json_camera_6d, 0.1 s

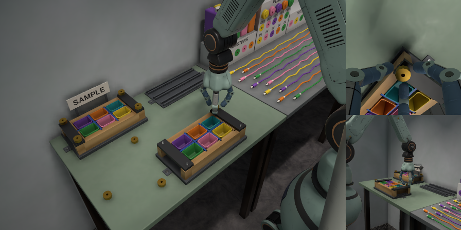R 149 -34 971, 5 74 67, 75 42 -52, 37, tips 0 -26 146, 23 13 147, -23 14 146. Base. Camera 1496, -5 -74 -67
{"arm": {"position": [0.149, -0.034, 0.971], "rotation": [0.663, -0.529, 0.530, 0.747, 0.416, -0.519], "gripper": 0.037, "thumb": [0.000, -0.026, 0.146], "index": [0.023, 0.013, 0.147], "middle": [-0.023, 0.014, 0.146]}, "base": [0.000, 0.000, 0.000]}

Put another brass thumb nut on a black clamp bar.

{"arm": {"position": [0.147, -0.044, 0.961], "rotation": [0.650, -0.536, 0.539, 0.758, 0.407, -0.509], "gripper": 0.037, "thumb": [0.000, -0.027, 0.146], "index": [0.023, 0.014, 0.147], "middle": [-0.023, 0.013, 0.146]}, "base": [0.000, 0.000, 0.000]}
